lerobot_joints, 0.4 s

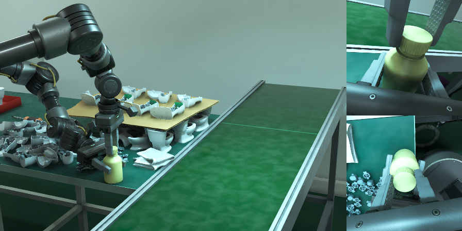R joints 107 -1 -128 86 -53 19 -146, 543 -48 111, 0 0 -100, -59 -81 0, 35. L joints 65 22 -120 93 30 -14 -113, 546 -56 52, 48 -84 -24, -87 -50 0, 56. Torso joints 689. Camera 212 -1512 704, 33 89 -31, 94 -35 -3
{"right_j1.pos": 107.0, "right_j2.pos": -1.1, "right_j3.pos": -128.2, "right_j4.pos": 86.4, "right_j5.pos": -52.6, "right_j6.pos": 19.2, "right_j7.pos": -145.8, "right_grip.pos": 32, "left_j1.pos": 65.0, "left_j2.pos": 21.6, "left_j3.pos": -120.1, "left_j4.pos": 93.4, "left_j5.pos": 29.7, "left_j6.pos": -14.1, "left_j7.pos": -113.1, "left_grip.pos": 50, "t1.pos": 688.6}

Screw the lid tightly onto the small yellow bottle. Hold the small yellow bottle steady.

{"right_j1.pos": 102.3, "right_j2.pos": 1.4, "right_j3.pos": -119.7, "right_j4.pos": 84.7, "right_j5.pos": -61.8, "right_j6.pos": 14.6, "right_j7.pos": -102.2, "right_grip.pos": 0, "left_j1.pos": 65.0, "left_j2.pos": 21.6, "left_j3.pos": -120.0, "left_j4.pos": 93.4, "left_j5.pos": 29.7, "left_j6.pos": -14.2, "left_j7.pos": -113.0, "left_grip.pos": 42, "t1.pos": 688.3}
